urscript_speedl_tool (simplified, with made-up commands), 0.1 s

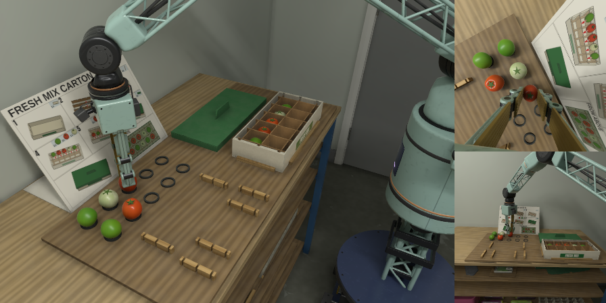R -269 624 779, 0 100 0, -44 0 90, 39. Base. Camera 695, 0 58 82, 100 -1 0

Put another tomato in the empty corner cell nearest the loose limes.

speedl(in_tool([-0.002, -0.007, -0.039, 0.00, 0.00, 0.00]), a=5)
rq_move(205)
set_base([0.000, 0.000, 0.00])
